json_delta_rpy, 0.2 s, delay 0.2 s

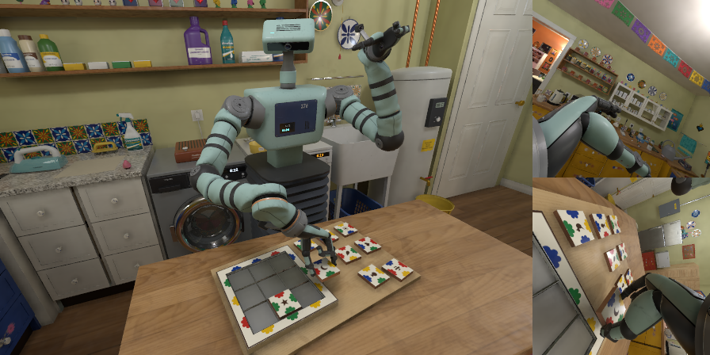R 588 -210 70, 47 3 -88, -6 100 0, 31, tips 13 8 105, 13 67 105, 5 36 55. L 452 3 548, 32 -94 -10, -91 -28 -30, 81, tips 13 10 103, 18 -89 104, 3 -89 105. Camera 942 -482 487, -85 34 -40, 39 92 -5

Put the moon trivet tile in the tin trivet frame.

{"right": {"position": {"x": -29.5, "y": -37.0, "z": -3.1}, "grip": 0.21, "middle": {"middle_x": 0.0, "middle_y": 1.0, "middle_z": -0.5}}}
